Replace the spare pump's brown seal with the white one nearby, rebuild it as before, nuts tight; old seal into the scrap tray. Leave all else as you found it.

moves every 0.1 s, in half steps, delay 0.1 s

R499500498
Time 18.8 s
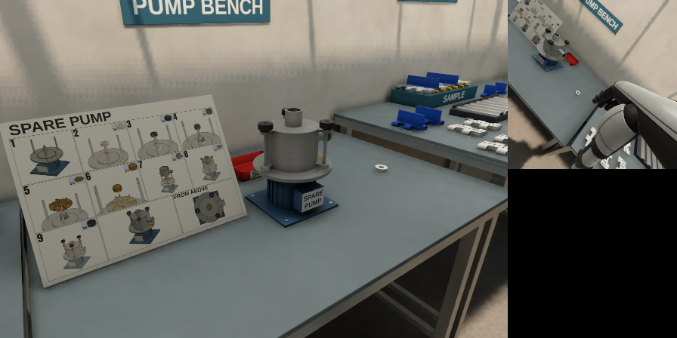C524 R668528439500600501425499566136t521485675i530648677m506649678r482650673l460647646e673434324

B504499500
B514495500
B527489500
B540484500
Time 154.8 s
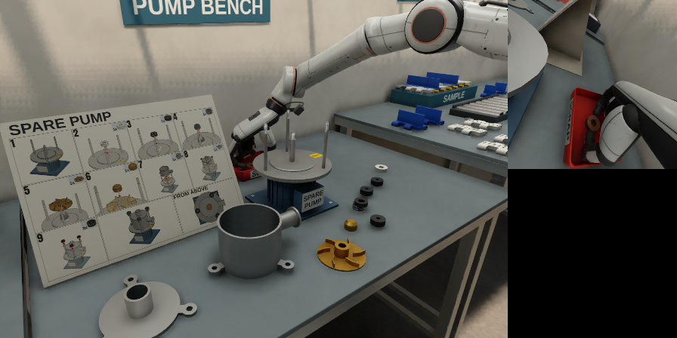C524 R497608489500600500401500484025t523535654i524597655m509565588r486561579l468559572e591506426

R504492498
R502480499
R502460499
R502444499m500499503r500499502l500499502
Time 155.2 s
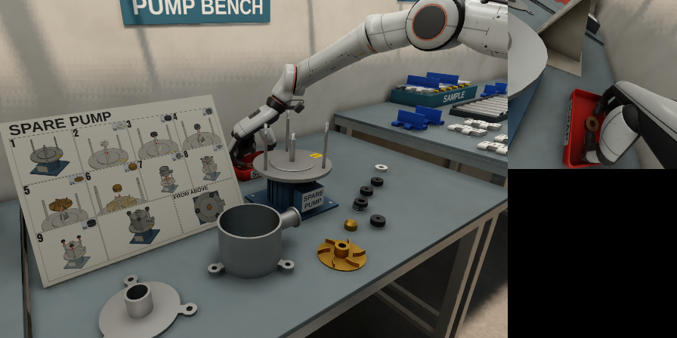C524 R497606489500600500401500484025t523535654i524598656m509565588r486561579l468559572e591505425

R502436499t501500500m500499508r500496505l501498505
R502440499m500499508r500497509l502496506
R502456499m500500508r500499506l501498507
R502472499m500499508r500500503
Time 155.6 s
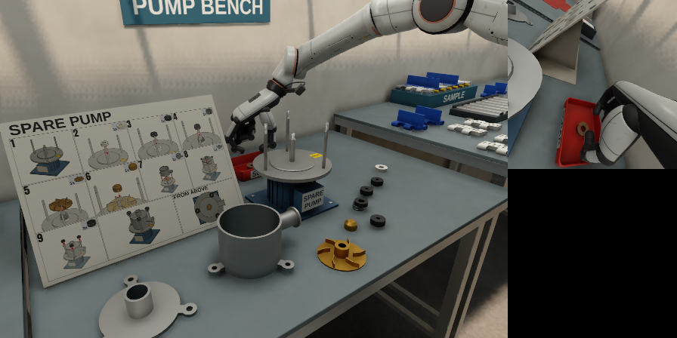C524 R498593489500600500401500484025t523534654i524598656m509563596r486558586l469556578e593497424

Rm500499507r500500503l500501504
R501494497m500499506l501500502
Rr500500503l501500502
Rr500500503l501500502
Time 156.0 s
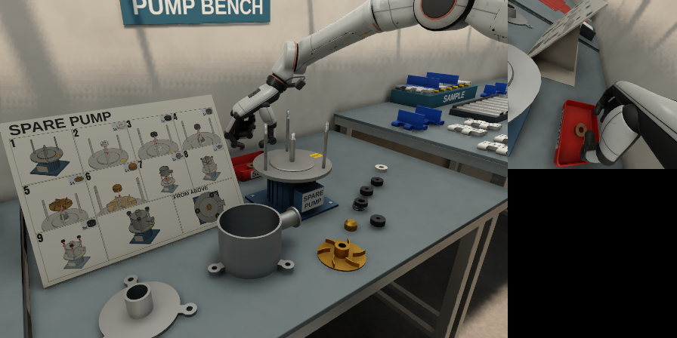C524 R498591489500600500401500484024t523535654i524598656m509562605r486558590l469556582e593496424

hold
Rt501497506i500506508m499500506
Rt500484517i501521519m498503529r500500501
Rt499468522i506538521m498532559
Rt501458514i506537512m500576563l500499500
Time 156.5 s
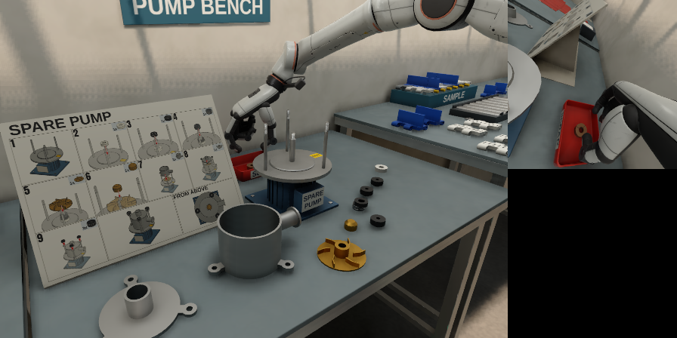C524 R498591489500600500401500484041t524525667i524613671m508562624r486558593l470556584e593496424

Rt499467504i508526502m502574541r500499501
Rt498483499i506511499m502550514
Rt497493499i504506499m501523500
Rt499497499
